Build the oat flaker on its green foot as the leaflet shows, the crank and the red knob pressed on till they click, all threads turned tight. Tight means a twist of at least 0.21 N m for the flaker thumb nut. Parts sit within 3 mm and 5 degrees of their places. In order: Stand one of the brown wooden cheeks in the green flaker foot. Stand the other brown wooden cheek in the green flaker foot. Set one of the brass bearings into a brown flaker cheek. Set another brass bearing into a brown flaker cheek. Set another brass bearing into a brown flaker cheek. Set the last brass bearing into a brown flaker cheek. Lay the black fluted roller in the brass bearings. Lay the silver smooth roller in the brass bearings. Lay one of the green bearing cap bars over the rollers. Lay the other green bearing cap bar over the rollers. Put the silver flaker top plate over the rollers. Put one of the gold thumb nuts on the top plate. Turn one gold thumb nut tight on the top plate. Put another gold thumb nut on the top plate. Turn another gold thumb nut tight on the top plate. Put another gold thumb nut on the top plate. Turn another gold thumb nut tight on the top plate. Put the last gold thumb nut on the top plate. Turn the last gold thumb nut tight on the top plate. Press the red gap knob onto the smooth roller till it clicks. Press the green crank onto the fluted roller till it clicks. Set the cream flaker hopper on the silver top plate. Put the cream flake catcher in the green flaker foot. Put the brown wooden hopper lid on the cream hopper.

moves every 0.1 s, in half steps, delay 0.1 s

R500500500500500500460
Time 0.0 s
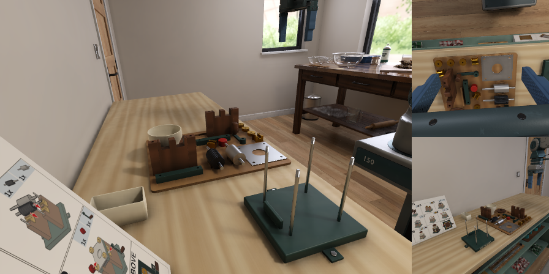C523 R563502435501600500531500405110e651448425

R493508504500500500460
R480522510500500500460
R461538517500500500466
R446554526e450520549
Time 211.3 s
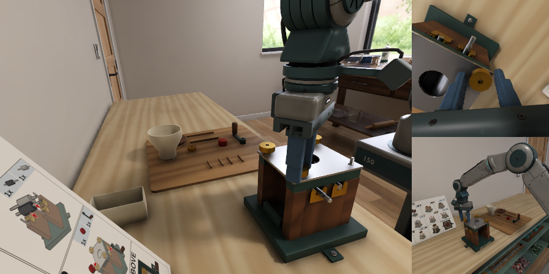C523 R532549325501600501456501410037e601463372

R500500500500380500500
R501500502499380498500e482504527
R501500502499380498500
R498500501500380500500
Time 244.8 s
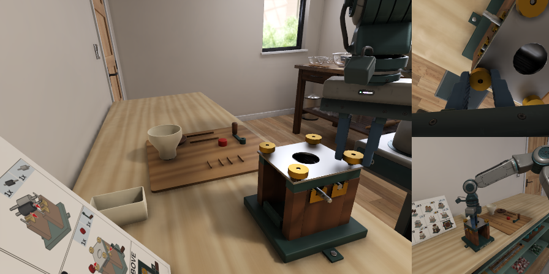C523 R556549332502600501423501563027e594464408

R500506500500604500500
R501506502500616500500
R501506502501622502500
R501506502501622502500
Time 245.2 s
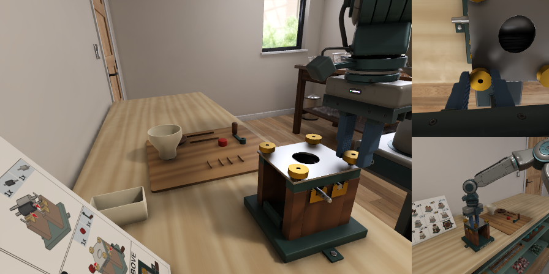C523 R556548332501600500488500599027e602458401

R501506502500622500500
R502506503500624500500
R502506503500624500500
R502504503500622500500
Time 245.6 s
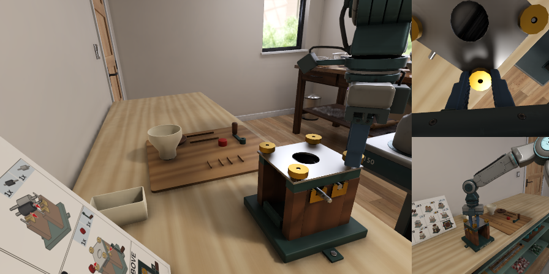C523 R556548333501600500569500573027e608455395

R504504502500622500500
R504504502500624500500
R504504502500624500500
R504504502500624500500
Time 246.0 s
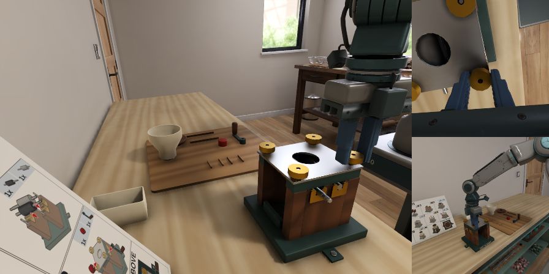C523 R556548333501600500600500494027e613453390

R504504502500624500500e511496487
R504504500500622500500
R504504500500622500500
R504504500500624500500
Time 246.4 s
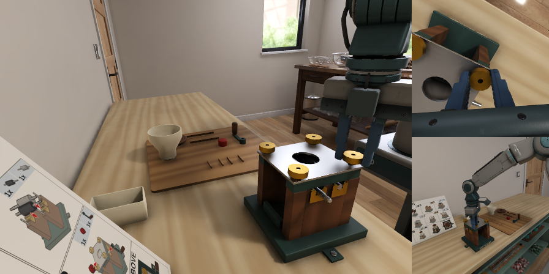C523 R556548333501600501559500419027e615452387

R504504500500624500500
R504504500500622500500
R502504499500622500500
R502504499500624500500
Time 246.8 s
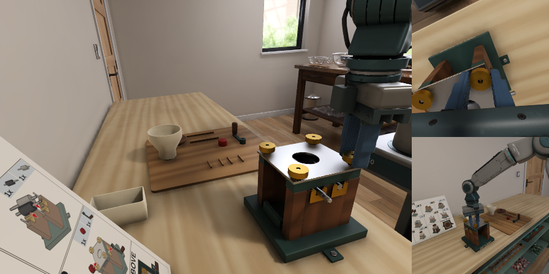C523 R556548332501600501475501403027e617452384

R502504499500624500500
R502502499500622500500
R502502499500622500500
R502502499500624500500
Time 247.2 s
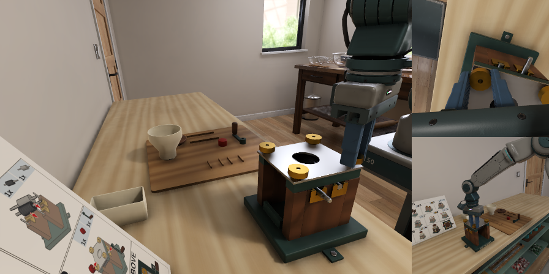C523 R556548332501600501410501457027e619452381

R500502500500624500500
R500502500500622500500
R500502500500612500500
R500502500500596500500
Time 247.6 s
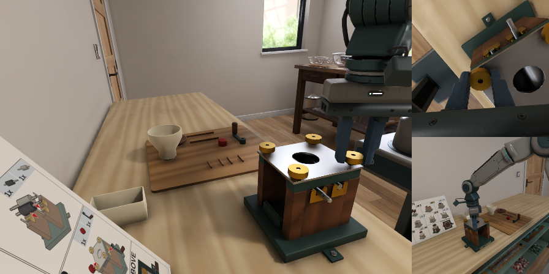C523 R556548332501600501409501542027e621452378

R500502500500560500500
hold
hold
hold
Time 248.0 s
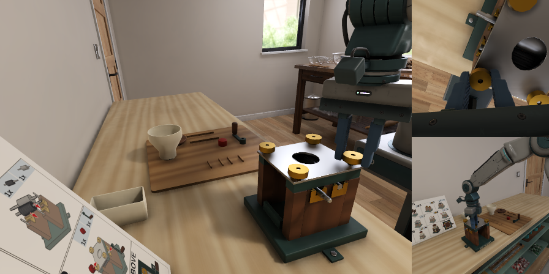C523 R556548332501600500429500570027e621452378

R500502500500464500510
R502502499500424500500e491500512
R502502499500396500500
R500500500500386500500
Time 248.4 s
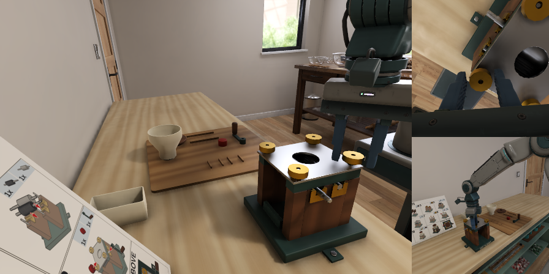C523 R556549332501600501409501541037e620452379

R502500499500380500500
R502500499500380500500
R501498502500380500500
R501500502500380500500
